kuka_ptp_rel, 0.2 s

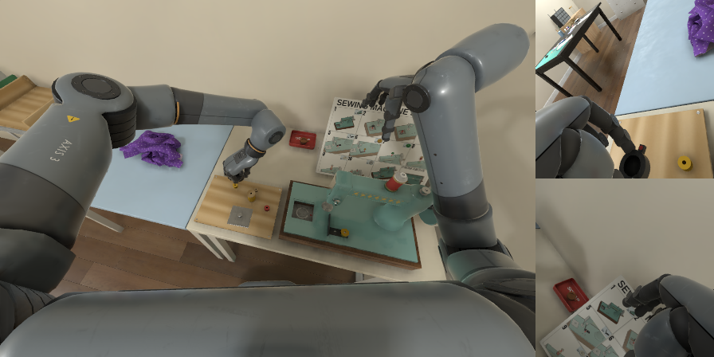R joints 17 39 2 135 35 -106 26, 506 -288 362, 3 -5 -100, 100 6 3, 96, tips 17 -13 122, 29 106 123, 6 107 125, -18 107 121. L joints 85 28 -102 72 -88 98 -11, 490 87 135, 0 0 -100, 35 -94 0, 16, tips 17 -23 124, 25 -67 125, 6 -45 63, -13 -42 57. Torso joints 734. Base. Camera 120 -2 695, 54 -1 -84, -3 -100 0

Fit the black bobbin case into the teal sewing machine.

L: PTP_REL {A1 2.46, A2 -2.17, A3 -0.89, A4 2.44, A5 -4.30, A6 -1.51, A7 -7.66}
L: GRIP(0.6)
